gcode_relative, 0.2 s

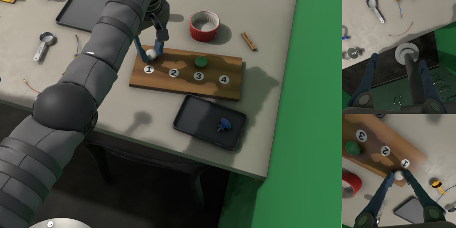R 722 -117 47, 0 0 -100, -90 44 0, 30. L 414 110 198, 0 0 -100, -33 -94 0, 124. Camera 275 -446 710, 41 24 -88, 51 -86 0

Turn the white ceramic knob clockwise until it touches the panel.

T1 G91 G1 X0.0 Y-0.1 Z0.0 A0.1 B0.0 C-23.8 S25.6
